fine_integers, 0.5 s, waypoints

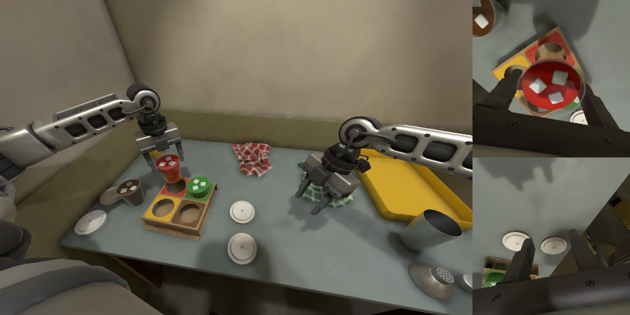R 422 -45 157, -23 20 -95, -66 -75 1, 48. L 391 391 171, 0 0 -100, 83 -56 0, 79. Base. Camera 118 33 531, 69 29 -66, 39 -92 0
42222,-4497,15700,-28060,10691,4453,4843,39058,39100,17055,27728,14712,3,7915,0,0,0

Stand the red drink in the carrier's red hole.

42218,-4503,15702,-28059,10697,4473,4843,39017,39136,10030,27724,14705,11,7619,2,2,-3
